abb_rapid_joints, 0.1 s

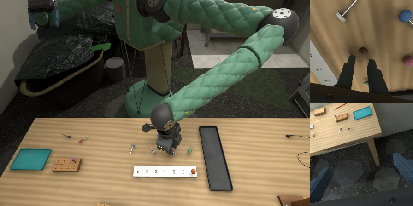R joints 64 37 -42 139 -112 88 43, 584 -24 1128, 47 57 -67, 71 -70 -10, 110. L joints 43 100 -61 113 79 -78 125, 503 736 830, -7 20 -98, -96 -29 0, 23. Torso joints 594. Camera 740 901 1473, -43 -47 -77, -72 69 -2
T_ROB_R: MoveAbsJ [63.8,37.0,-41.8,138.8,-112.4,88.3,42.9], vmax, fine, tool0;
T_ROB_R: g_MoveTo 110.0;
T_ROB_L: MoveAbsJ [43.1,99.6,-60.7,113.0,79.1,-78.1,125.3], vmax, fine, tool0;
T_ROB_L: g_MoveTo 22.9;
Set_torso [593.7];

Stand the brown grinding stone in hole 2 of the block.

T_ROB_L: MoveAbsJ [42.6,99.2,-61.2,112.8,78.6,-77.4,125.6], vmax, fine, tool0;
